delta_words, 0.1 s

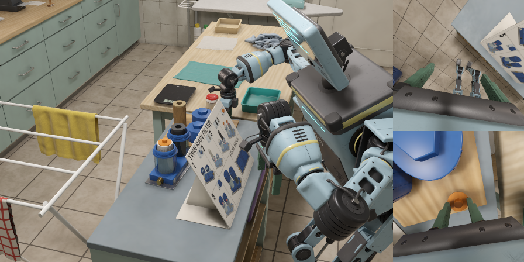R 129 1032 1824, 1 100 0, 37 0 93, 38. L 197 794 1068, 0 100 0, -21 0 98, 110. Base. Camera 1876, -1 51 86, 100 1 0

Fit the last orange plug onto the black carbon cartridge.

R down 4 tipaway 0 L right 0 B500500500
